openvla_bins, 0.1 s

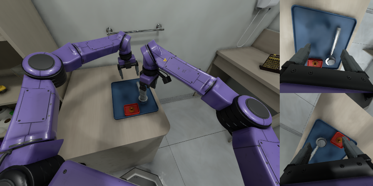R 45 -8 548, 0 68 74, -57 61 -56, 90. L -65 -117 674, 9 66 75, 97 -23 9, 90. Base. Head 16 48. Camera 565, 0 -67 -74

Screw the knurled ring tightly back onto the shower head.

done
